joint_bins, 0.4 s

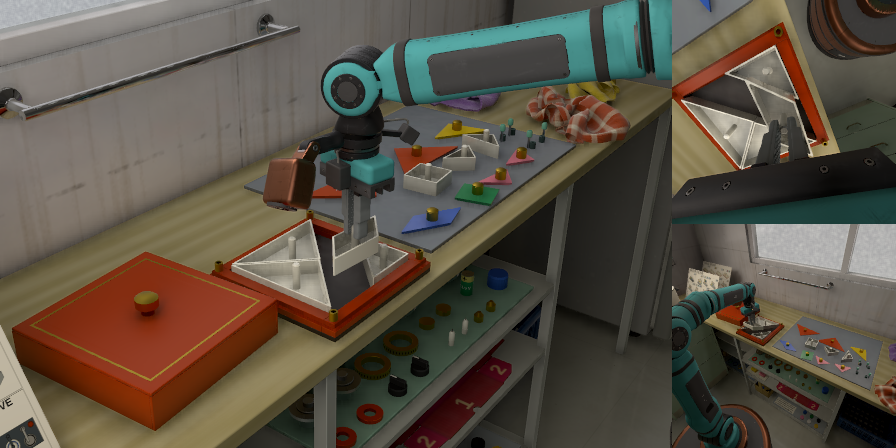R joints -16 -3 108 0 75 -59, 598 155 916, 0 -1 -100, -97 26 0, 11. Base. Camera -25 1103 1507, 51 -73 -46, -82 -57 1

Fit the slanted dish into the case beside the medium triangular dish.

123 129 133 126 123 124 0 128 128 128
